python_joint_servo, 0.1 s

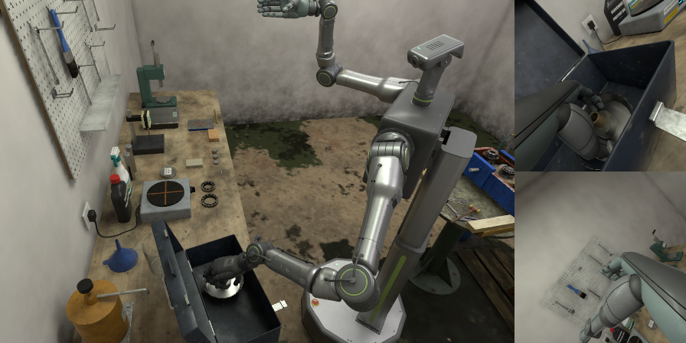R joints 81 21 100 44 -80 102, 705 -7 827, 20 98 -4, 98 -20 2, 114, tips 18 -13 147, 25 124 148, 5 125 149, -15 125 145, -33 123 122. L joints -23 66 105 29 -45 54, 418 692 40, 6 4 -100, -87 -48 -7, 71, tips 18 -11 148, 29 -100 149, 8 -100 149, -12 -49 75, -25 -46 69. Torso joints 897. Camera -31 1230 1125, 41 -66 -62, -83 -56 5
right.servo_j([1.411, 0.367, 1.749, 0.766, -1.402, 1.778])
right.gripper.move(0.114)
right.move_thumb(0.018, -0.013, 0.147)
right.move_index(0.025, 0.124, 0.148)
right.move_middle(0.005, 0.125, 0.149)
right.move_ring(-0.015, 0.125, 0.145)
right.move_little(-0.033, 0.123, 0.122)
left.servo_j([-0.397, 1.152, 1.831, 0.511, -0.779, 0.939])
left.gripper.move(0.071)
left.move_thumb(0.018, -0.011, 0.148)
left.move_index(0.029, -0.100, 0.149)
left.move_middle(0.008, -0.100, 0.149)
left.move_ring(-0.012, -0.049, 0.075)
left.move_little(-0.025, -0.046, 0.069)
torso.move(0.897)

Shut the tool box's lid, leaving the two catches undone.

left.move_ring(-0.012, -0.048, 0.079)
left.move_little(-0.025, -0.046, 0.071)
